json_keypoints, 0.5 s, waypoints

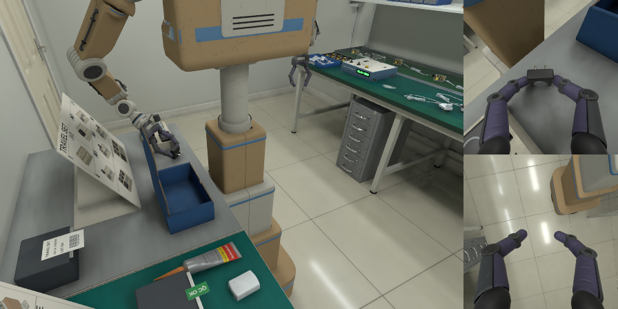R 295 -523 959, -33 12 -94, 25 97 4, 46, tips 0 -31 146, 0 31 146. L 86 228 883, -54 -54 -65, -70 71 0, 37, tips 0 27 146, 0 -27 146. Base. Camera -838 402 1480, 75 -35 -56, -43 -90 -1
{"right": {"points": [334.8, -537.7, 1071.0, 287.2, -554.7, 957.3, 303.7, -491.3, 959.8], "thumb": [0.0, -31.4, 146.4], "index": [0.0, 30.9, 146.3]}, "left": {"points": [151.1, 292.6, 960.4, 66.1, 248.7, 882.6, 105.9, 208.1, 882.8], "thumb": [0.0, 26.8, 145.9], "index": [0.0, -26.7, 146.2]}, "base": [0.0, 0.0, 0.000]}

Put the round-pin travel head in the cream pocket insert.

{"right": {"points": [334.6, -537.4, 1071.2, 287.0, -554.2, 957.6, 303.5, -491.1, 960.1], "index": [0.0, 31.1, 146.3]}, "left": {"points": [157.8, 296.9, 1022.1, 93.6, 262.6, 924.4, 108.7, 225.4, 936.5], "thumb": [0.0, 17.3, 142.6], "index": [0.0, -11.7, 142.3]}, "base": [0.2, 0.2, 0.000]}
